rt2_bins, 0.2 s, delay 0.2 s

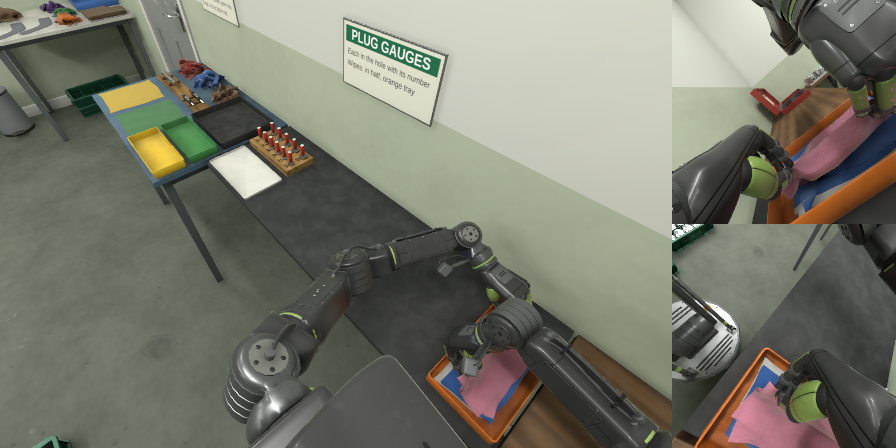R 392 30 64, -1 -47 -88, -1 88 -47, 0, tips 16 45 121, 21 57 125, 4 55 124, -12 51 122, -27 53 110. L 569 38 64, 0 -48 -88, 5 88 -48, 0, tips 16 -43 122, 22 -56 125, 5 -54 123, -13 -52 122, -28 -54 109. Base. Camera 47 41 794, 41 51 -75, 77 -64 -1

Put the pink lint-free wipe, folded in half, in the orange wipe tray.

0 128 129 126 126 128 128 255 128 128 128 128 128 128 128 128 128 128 128 128 128 128 128 128 129 126 127 128 128 255 128 128 128 128 128 128 128 128 128 128 128 128 128 128 128 128 128 128
